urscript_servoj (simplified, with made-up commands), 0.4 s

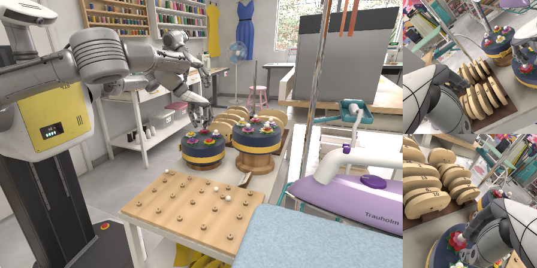R joints 110 4 -82 75 -109 69 -103, 504 301 148, 0 0 -100, 92 39 0, 19, tips 16 33 134, 26 67 135, 7 69 135, -11 43 71. L joints -10 78 50 114 -94 96 -167, 402 502 270, 0 0 -100, -100 0 0, 104, tips 9 10 133, 25 -112 135, 6 -113 135, -11 -113 131. Torso joints 581. Base. Camera 831 -468 452, -36 85 -38, 93 37 -5
right: servoj([1.9150, 0.0696, -1.4267, 1.3035, -1.9070, 1.2104, -1.7897])
right: rq_move(208)
right: set_thumb([0.016, 0.033, 0.134])
right: set_index([0.026, 0.067, 0.135])
right: set_middle([0.007, 0.069, 0.135])
right: set_ring([-0.011, 0.043, 0.071])
left: servoj([-0.1690, 1.3653, 0.8717, 1.9839, -1.6483, 1.6681, -2.9227])
left: rq_move(0)
left: set_thumb([0.009, 0.010, 0.133])
left: set_index([0.025, -0.112, 0.135])
left: set_middle([0.006, -0.113, 0.135])
left: set_ring([-0.011, -0.113, 0.131])
set_torso([0.581])
set_base([0.000, 0.000, 0.0000])

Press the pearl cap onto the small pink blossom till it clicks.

right: servoj([1.9177, 0.0688, -1.4235, 1.2971, -1.8967, 1.2146, -1.7986])
right: rq_move(207)
right: set_thumb([0.016, 0.032, 0.134])
right: set_index([0.026, 0.069, 0.135])
right: set_middle([0.007, 0.070, 0.135])
right: set_ring([-0.011, 0.044, 0.071])
left: servoj([-0.1681, 1.3667, 0.8699, 1.9818, -1.6480, 1.6675, -2.9232])
set_base([0.000, 0.000, -0.0001])
